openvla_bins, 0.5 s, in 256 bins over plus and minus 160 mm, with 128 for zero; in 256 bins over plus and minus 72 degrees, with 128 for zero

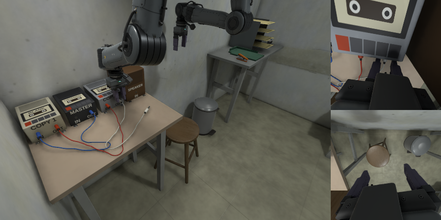R 95 -420 1066, -3 79 61, 57 -49 66, 94. L -236 -63 844, -2 79 61, 73 -40 55, 28. Base. Camera 533, 3 -79 -61

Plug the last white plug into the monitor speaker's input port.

128 128 128 128 128 128 255 184 126 104 142 162 164 77 128 128 128
